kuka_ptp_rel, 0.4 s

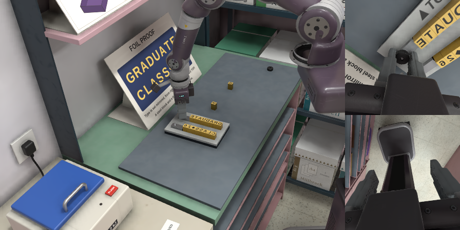R joints -27 -1 23 142 0 17 27, 237 -97 1153, 0 0 -100, 0 -100 0, 94. L joints 66 56 35 69 1 20 -150, 232 569 916, 0 0 -100, -99 -11 0, 24. Torso joints 909. Base. Camera -892 524 1783, 79 6 -61, 2 -100 -7

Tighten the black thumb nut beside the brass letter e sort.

R: PTP_REL {A1 -0.03, A2 0.02, A3 0.00, A4 -0.03, A5 -0.01, A6 0.01, A7 0.05}
L: PTP_REL {A1 -0.02, A2 -0.05, A3 0.19, A4 0.09, A5 -0.13, A6 -0.53, A7 -2.80}
L: GRIP(13.8)
